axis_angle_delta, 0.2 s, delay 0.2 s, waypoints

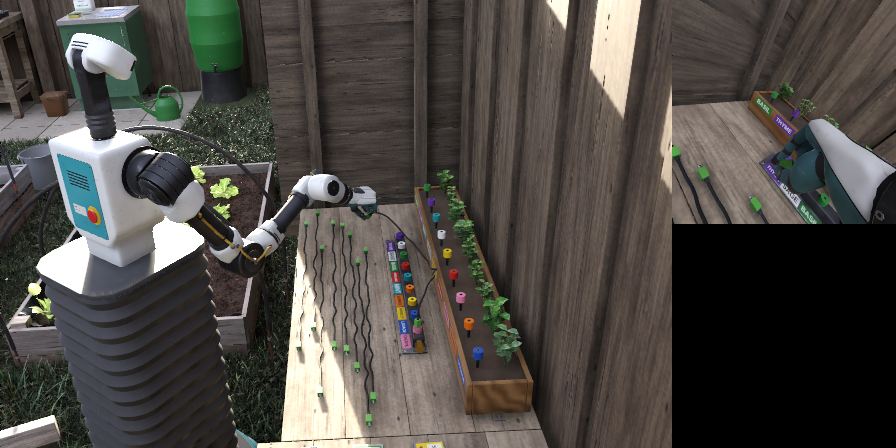R 631 -291 127, 34 4 -94, 87 -41 29, 0, tips 13 37 124, 17 58 125, 7 45 62, -10 43 56, -22 42 51. Base. Camera -844 -1374 1066, 68 56 -47, 61 -79 -6

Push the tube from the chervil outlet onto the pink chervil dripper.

position: 2.3 0.6 -2.2; rotation: 0.84 -0.14 -0.52 18.2; gripper: 0.1; thumb: 0.5 2.6 -1.1; index: 0.4 -2.7 -1.3; middle: 0.0 0.0 0.0; ring: 0.1 -0.1 0.0; little: 0.0 0.0 0.0
base: 0.0 0.0 0.0
